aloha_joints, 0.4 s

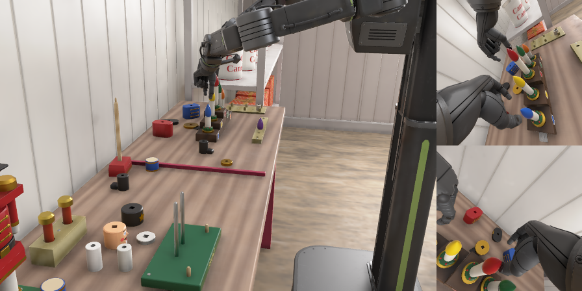R joints 95 43 -122 96 49 -44 78, 595 -212 189, 0 0 -100, 100 0 0, 25, tips 11 14 104, 13 65 105, 5 37 62, -8 33 56, -18 33 50. L joints 73 14 -95 75 71 -40 9, 562 -69 164, 0 0 -100, -55 84 0, 22, tips 13 -15 105, 13 -63 105, 5 -36 62, -8 -34 55, -18 -32 50. Torso joints 764. Base. Camera 249 1355 507, 18 -92 -34, -98 -19 1
[1.278, 0.252, -1.657, 1.307, 1.236, -0.701, 0.156, 0.27, 0.013, -0.015, 0.105, 0.013, -0.063, 0.105, 0.005, -0.036, 0.062, -0.008, -0.034, 0.055, -0.018, -0.032, 0.050, 1.660, 0.754, -2.137, 1.669, 0.847, -0.769, 1.360, 0.31, 0.011, 0.014, 0.104, 0.013, 0.065, 0.105, 0.005, 0.037, 0.062, -0.008, 0.033, 0.056, -0.018, 0.033, 0.050, 0.764, 0.000, 0.000, 0.000]

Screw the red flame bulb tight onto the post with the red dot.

[1.278, 0.251, -1.656, 1.302, 1.240, -0.701, 0.150, 0.28, 0.012, -0.015, 0.105, 0.013, -0.063, 0.105, 0.005, -0.036, 0.062, -0.008, -0.034, 0.055, -0.018, -0.032, 0.050, 1.653, 0.775, -2.132, 1.728, 0.800, -0.800, 1.404, 0.40, 0.015, 0.007, 0.105, 0.013, 0.065, 0.105, 0.005, 0.037, 0.062, -0.008, 0.033, 0.056, -0.017, 0.033, 0.050, 0.764, 0.000, 0.000, 0.000]
